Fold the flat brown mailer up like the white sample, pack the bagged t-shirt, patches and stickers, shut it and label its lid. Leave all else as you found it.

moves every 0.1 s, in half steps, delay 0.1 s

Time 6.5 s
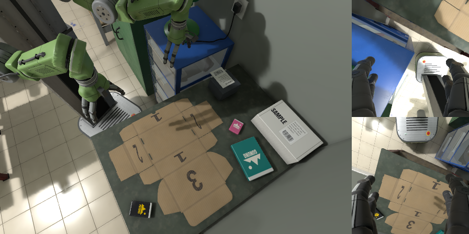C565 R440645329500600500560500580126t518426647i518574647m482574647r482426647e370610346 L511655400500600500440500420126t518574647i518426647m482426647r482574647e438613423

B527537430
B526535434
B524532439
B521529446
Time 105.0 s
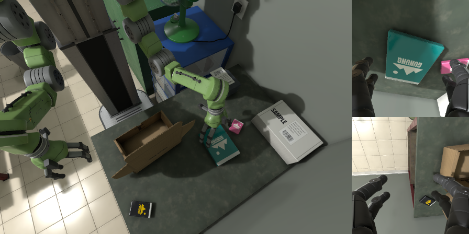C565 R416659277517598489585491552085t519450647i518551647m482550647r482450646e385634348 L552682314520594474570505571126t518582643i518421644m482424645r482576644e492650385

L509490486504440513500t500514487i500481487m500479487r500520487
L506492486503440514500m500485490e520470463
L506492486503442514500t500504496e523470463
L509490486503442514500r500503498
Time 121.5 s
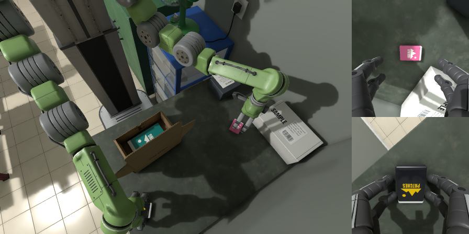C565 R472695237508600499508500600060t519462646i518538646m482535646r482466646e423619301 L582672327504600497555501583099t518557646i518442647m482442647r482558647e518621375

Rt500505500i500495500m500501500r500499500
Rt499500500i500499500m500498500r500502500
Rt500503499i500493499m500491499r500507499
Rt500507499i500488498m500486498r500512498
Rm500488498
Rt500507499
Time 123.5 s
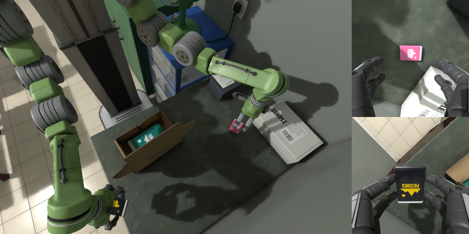C565 R450668243507600498519501598051t519467647i518533646m482533647r482466647e409625310 L582672327504600497555501583099t518557646i518442647m482442647r482558647e518620375

R407496551503522503500
R421498568503526503500
R446498588503528503500
R473500600503530503500
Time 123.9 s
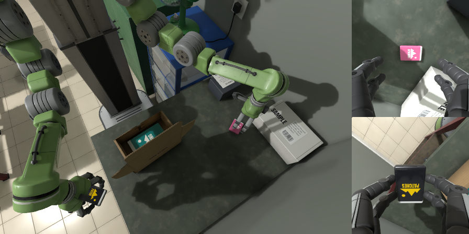C565 R431667254506600497533501594050t519467647i518533646m482533647r482466647e398629323 L582672327504600497555501583099t518557646i518442647m482442647r482558647e518620375

R503500605501532501500
R524502600503532500500e488506571
R546504592503530500500e498510552
R565506582503528500500e508508537
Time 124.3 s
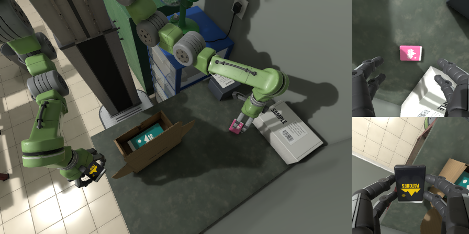C565 R430666275505600496554501584050t519467647i518533646m482533647r482466647e393631341 L582672327504600497555501583099t518557646i518442647m482442647r482558647e518620375

R578506572503526500500e518502521
R585506565503524500500e528504509 Le501498499
R589504561503524500500e533500504
R588506560501524499500e535494504
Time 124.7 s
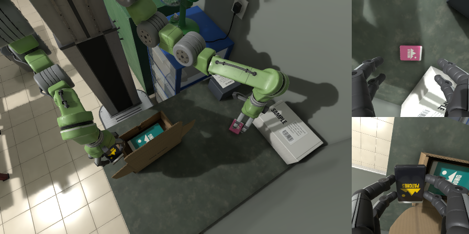C565 R446668290503600496569501572050t519467647i518533646m482533647r482466647e396633347 L582672327504600497555500583099t518557646i518442647m482442647r482558647e518620375

R578514553501520499500e534502503 Le501496499
R564528544501516499500e530510502 Le501496499
R537546526500510497500
R511560509
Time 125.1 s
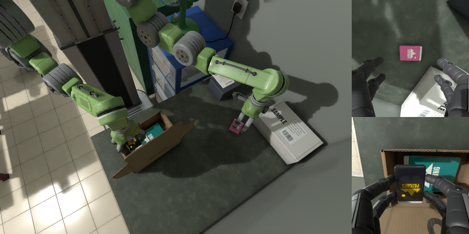C565 R463671301502600496580501560050t519467647i518533646m482533647r482466647e403633348 L582673327504600497555501583099t518557646i518442647m482442647r482558647e518620375

R499566501
R496564501
R496552501
R497536500500500500500
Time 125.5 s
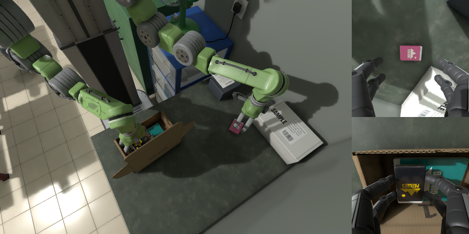C565 R465685303503600496581500559050t519467647i518533646m482533647r482466647e402641349 L582672327504600497555500583099t518557646i518442647m482442647r482558647e518620375

R497518500
hold
hold
Rt500505499i500493499m500492499r500509499
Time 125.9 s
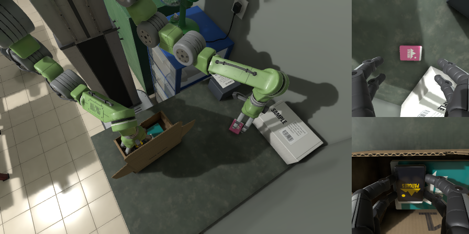C565 R465690303503600496581500559051t519467647i518533646m482533647r482466647e402643349 L582672327504600497555501583099t518557646i518442647m482442647r482558647e518620375

Rt500502500i500498500m500497500r500503500
Rt500499500i500501500m500501500r500499500
Rt500499500i500501500m500501500r500499500
Rt500498500i500502500m500502500r500498500
Rt500498500i500502500m500502500r500498500
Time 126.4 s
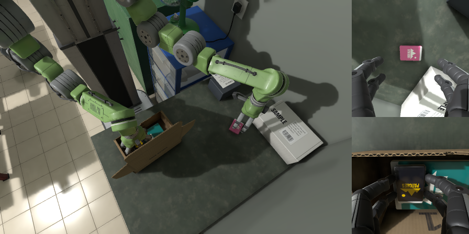C565 R465690302503600496581500559054t519465647i518535646m482534647r482465647e401643349 L582672327504600497555501583099t518557646i518442647m482442647r482558647e518620375

Rt500494500i500505500m500506500r500494500
Rt500494500i500506500m500507500
hold
Rm500503500
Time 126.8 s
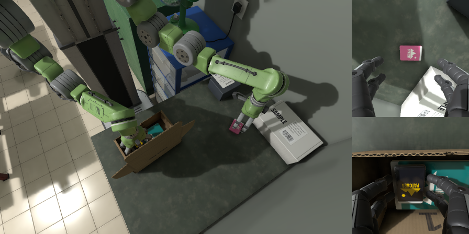C565 R465690302503600496581500559064t519460647i518540646m482540647r482460647e402643349 L582672327504600497555501583099t518557646i518442647m482442647r482558647e518620375

R499496501
R499478501
R497456500
R494432500
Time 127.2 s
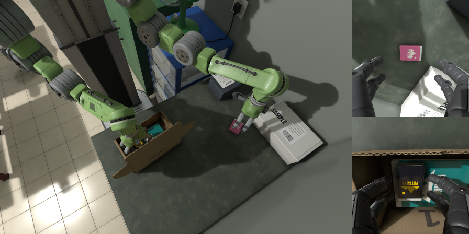C565 R465687303503600496581500559067t519459647i518541646m482541647r482459647e402642349 L582672327504600497555501583099t518557646i518442647m482442647r482558647e518620375

R492418497
R473422484500502497500
R452436469499504496500
R432456457497504494500
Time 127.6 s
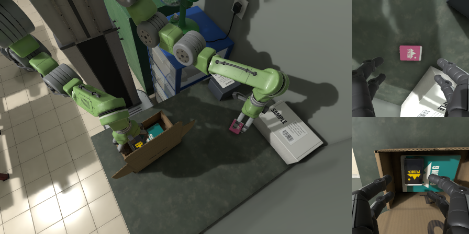C565 R462671300504600495581499558067t519459647i518541646m482541647r482459647e402634348 L582672327504600497555501583099t518557646i518442647m482442647r482558647e518620375

R424472452499504493500
R421480449499504493500
R421480449496504493500
R421480449496506493500
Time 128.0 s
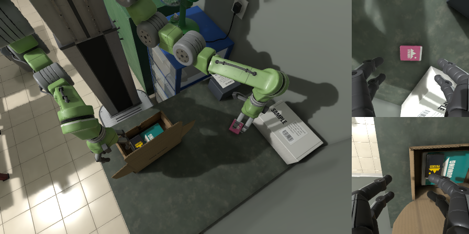C565 R446665289510599493583495556067t519459647i518541646m482541647r482459647e394632348 L582672327504600497555501583099t518557646i518442647m482442647r482558647e518619375

R421480449497506494500
R421480449497504494500
R427482452497504494500
R453488470497504497500
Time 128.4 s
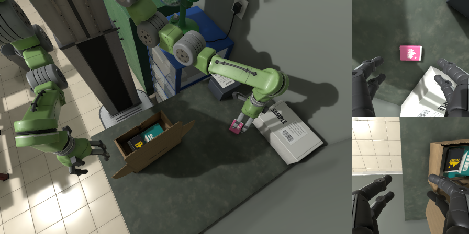C565 R429660278515598491584492553067t519459647i518541646m482541647r482459647e389632347 L582672327504600497555501583099t518557646i518442647m482442647r482558647e518619375

hold
hold
hold
hold
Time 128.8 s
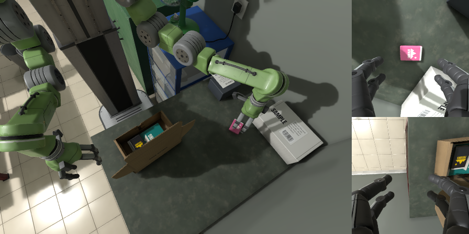C565 R426660275516598490585492552067t519459647i518541646m482541647r482459647e388631346 L582672327504600497555500583099t518557646i518442647m482442647r482558647e518620375

hold
L497524500
L499550501500498500500
L499560501
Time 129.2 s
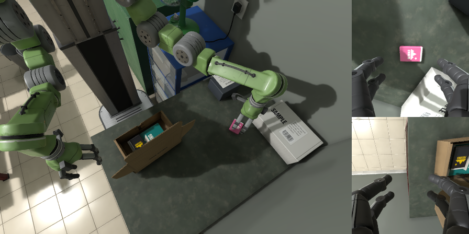C565 R426660276516598490585492552067t519459647i518541646m482541647r482459647e388631346 L582676327504600497555500583099t518557646i518442647m482442647r482558647e518620375

R499498501 L499556501
L499550501
L499546501
L499542501
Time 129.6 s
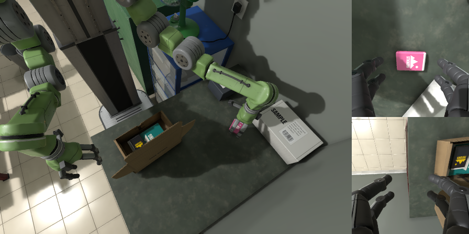C565 R426659276515598490585492552067t519459647i518541646m482541647r482459647e388631346 L582688327504600497555501584099t518557646i518442647m482442647r482558647e518626375

L496540501500498500500
L496524501
hold
L499498501
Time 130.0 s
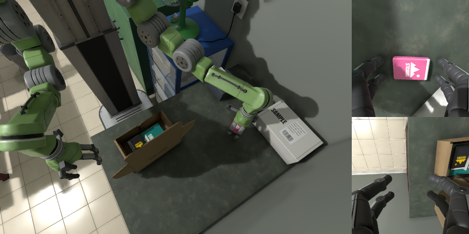C565 R426659276515598490585492552067t519459647i518541646m482541647r482459647e388631346 L582695327504600497554501584099t518557646i518442647m482442647r482558647e518628375

hold
Lt500497500i500503500m500502500r500498500
Lt500491500i500508500m500508500r500492500
Lt500488500i500512500m500512500r500489500
Li500512500m500512500r500489500
Lt500494500i500512500m500512500r500489500
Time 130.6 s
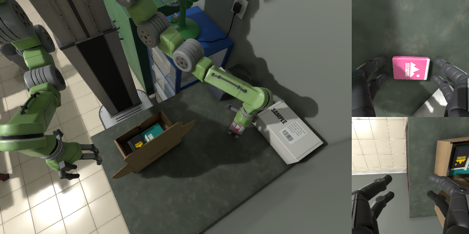C565 R426659276515598490585492552067t519459647i518541646m482541647r482459647e388631346 L582695327504600497554501584085t518550646i518449647m482448647r482552647e518628375

Lt500497500i500511500m500512500r500488500
Lt500496500i500505500m500505500r500495500
Lt500494500i500501500m500500499r500501500
Lt500503500i500502500m500502500r500498500
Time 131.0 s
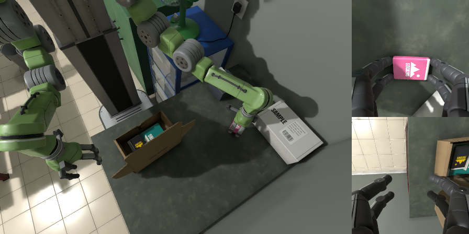C565 R426659276515598490585492552067t519459647i518541646m482541647r482459647e388631346 L582695327504600497554501584068t518544646i518460647m482459647r482542647e518628375

Lt500501500i500509499m500509499r500492499
Lt500497500i500514499m500515499r500487499
Li500512499m500512499
Li500510499
Lt500495500
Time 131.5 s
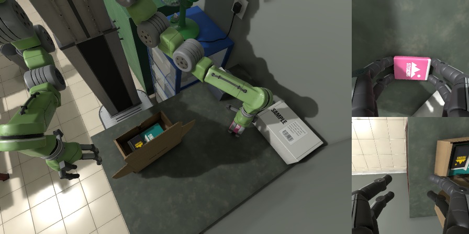C565 R426659276515598490585492552067t519459647i518541646m482541647r482459647e388631346 L582695327504600497554501584066t518544647i518462647m482461647r482543647e518628375

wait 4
L499496504
hold
hold
hold
Re501498499 L497466500e499498499
L497432500
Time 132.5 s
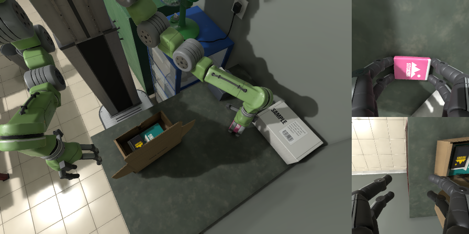C565 R426659276515598490585492552067t519459647i518541646m482541647r482459647e388631346 L582695327504600497554501584066t518544647i518462647m482461647r482543647e518628375

L499418501
L497420503
L493420504
L483424511500502500500
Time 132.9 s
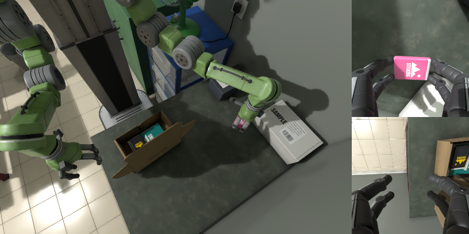C565 R426659276515598490585492552067t519459647i518541646m482541647r482459647e388631346 L582680327504600497554501584066t518544647i518462647m482461647r482543647e518624375

L455446528500506500500
L428468544500508500500
L412484551501508501500
L405490549501508501500
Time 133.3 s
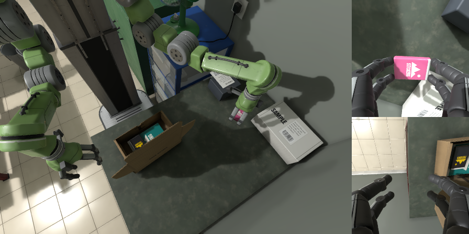C565 R426660275515598490585492552067t519459647i518541646m482541647r482459647e388631346 L574668332505600496557501582066t518544647i518462647m482461647r482543647e510624380

L401494539501510501500
L398498528503510503500
L397500518503510503500
Re501498499 L394500510501510504500e435516531
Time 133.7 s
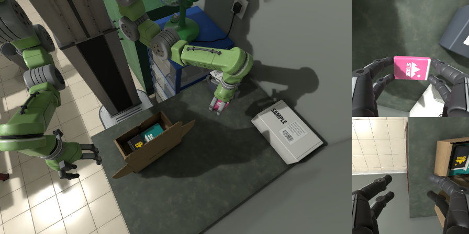C565 R426659276515598490585492552067t519459647i518541646m482541647r482459647e388631346 L553666341505600496562500578066t518544647i518462647m482461647r482543647e494628391

L394500501500510503500e442524527
L394502495501510501500e446520525
Re501500499 L393502488503510503500e453514521
L395502480501510504500e460508517
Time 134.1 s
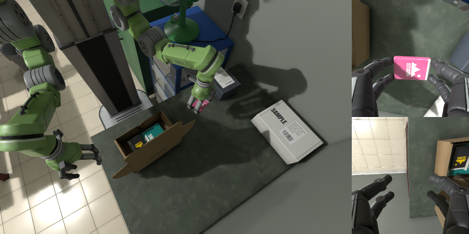C565 R426660276515598490585492552067t519459647i518541646m482541647r482459647e388631346 L531666342505600496568500574066t518544647i518462647m482461647r482543647e480633398

L398504469500510503500
L403506459500510503500e477504500
L410506449500512503500e486506486
L414506439500512503500e490502473
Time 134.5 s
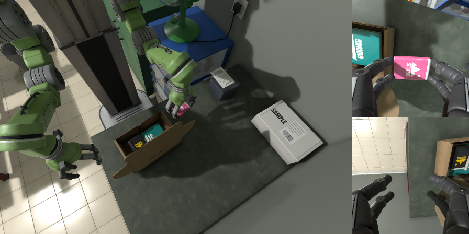C565 R426660276515598490585492552067t519459647i518541646m482541647r482459647e388631346 L509667335504600496573500569066t518544647i518462647m482461647r482543647e473634400

Re500498500 L417506436500510503500e492498466
L420506436499510501500
L429518443499510501500
L444532455499508501500
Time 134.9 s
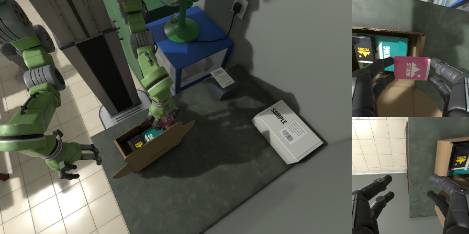C565 R426659275515598490585492552067t519459647i518541646m482541647r482459647e388631346 L492668322503600496578500562066t518544647i518462647m482461647r482543647e471634393

L469548474e494520489
Re501498499 L490560493499502501500e497526506
L500564503
L501562504
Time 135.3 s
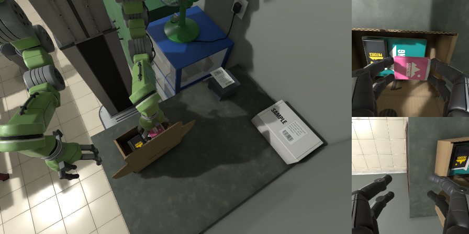C565 R425660275516598490585492552067t519459647i518541646m482541647r482459647e388631346 L484678315503600496580500559066t518544647i518462647m482461647r482543647e469638390

L500550503
L500536503
L500518503
hold
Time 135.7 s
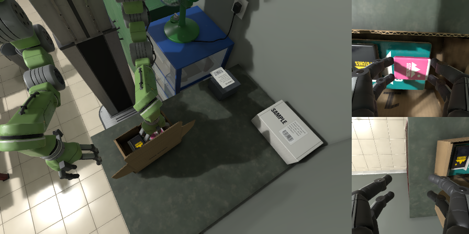C565 R426660275516598490585492552067t519459647i518541646m482541647r482459647e388631346 L484689315502600496581500559066t518544647i518462647m482461647r482543647e469644392

hold
hold
L500498500
Lt500496500i500507499m500507499r500490499
Lt500499500i500502500m500502500r500497500
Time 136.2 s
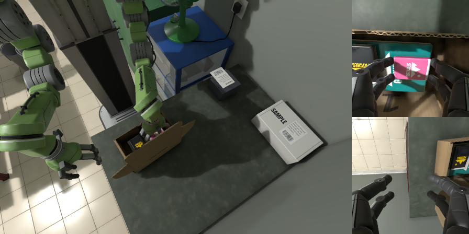C565 R426660275516598490585492552067t519459647i518541646m482541647r482459647e388631346 L484690315502600496581501559066t518544647i518462647m482461647r482543647e469645392

Lt500501500i500499500m500499500r500501500
Lt500502500i500499500m500499500r500501500
Lt500502500i500498500m500498500r500502500
Lt500503500i500498500m500498500r500502500
Lt500505500i500493500m500493500r500506500
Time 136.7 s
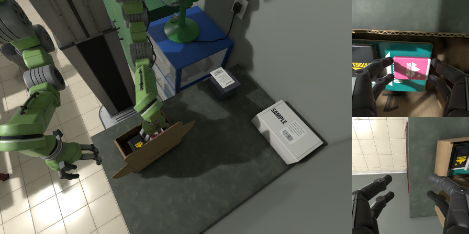C565 R426660275516598490585492552067t519459647i518541646m482541647r482459647e388631346 L484690315502600496581501559070t518546647i518460647m482459647r482545647e469645392

Lt500503500i500491500m500492500r500504500
Lt500501500
Lt500499500
L500496503
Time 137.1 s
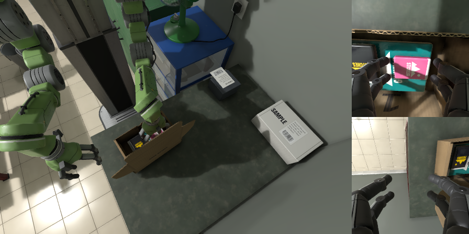C565 R426660275516598490585492552067t519459647i518541646m482541647r482459647e388631346 L484690315502600496581501559082t518550647i518452647m482452647r482549647e469645392

L500484503
L499468501
L499448501
L500434503
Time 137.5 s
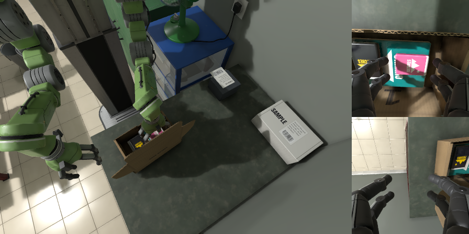C565 R426660275516598490585492552067t519459647i518541646m482541647r482459647e388631346 L484685315502600496581501559082t518549647i518451647m482451647r482549647e469643391

L500424503
L499426501
L499454501
hold
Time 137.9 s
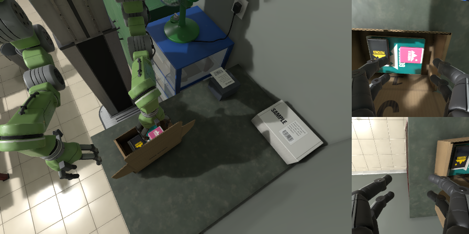C565 R426660275516598490585492552067t519459647i518541646m482541647r482459647e388631346 L484670315503600495581501559082t518549647i518451647m482451647r482549647e469634390

L501498501
hold
L500498503
R499490501 L500490503
